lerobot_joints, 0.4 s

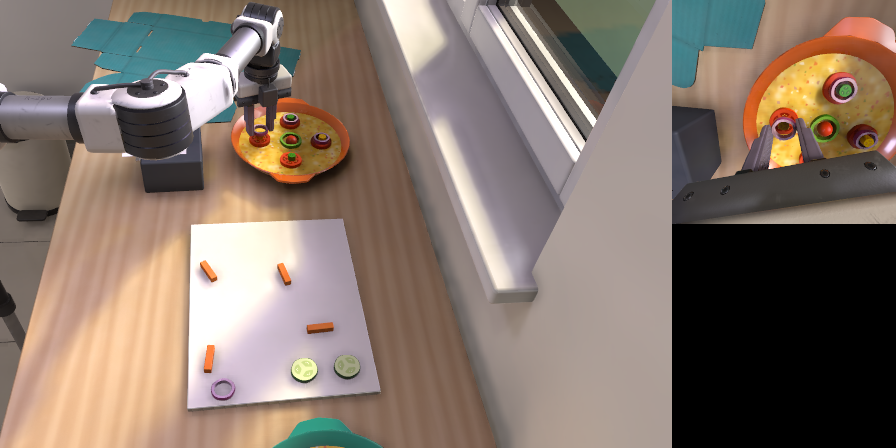R joints 9 97 -96 88 -82 85 -42, 706 318 58, -1 -1 -100, 87 50 -1, 33. Torso joints 591. Base. Camera 802 -685 815, 6 70 -71, 100 1 10
{"j1.pos": 9.4, "j2.pos": 97.2, "j3.pos": -96.1, "j4.pos": 88.2, "j5.pos": -82.3, "j6.pos": 84.8, "j7.pos": -41.9, "grip.pos": 30, "t1.pos": 591.4, "forward.pos": 0.0, "left.pos": 0.0, "turn_left.pos": 0.0}

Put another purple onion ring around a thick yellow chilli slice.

{"j1.pos": 9.4, "j2.pos": 96.2, "j3.pos": -97.1, "j4.pos": 88.3, "j5.pos": -83.4, "j6.pos": 83.8, "j7.pos": -41.2, "grip.pos": 38, "t1.pos": 591.4, "forward.pos": 0.1, "left.pos": 0.0, "turn_left.pos": 0.0}
